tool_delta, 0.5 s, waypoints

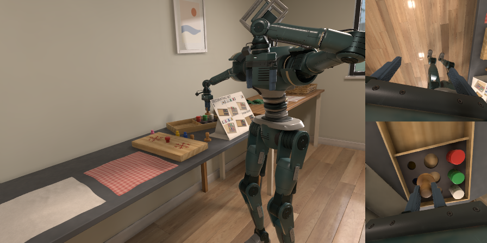R 176 398 1904, -1 100 0, -41 -1 91, 25. L 288 115 908, 0 100 0, -42 0 91, 110. Base. Camera 1336, -2 25 97, 100 8 0

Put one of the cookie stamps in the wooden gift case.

R418523530500498500496 L501501499500500501500 B500500500
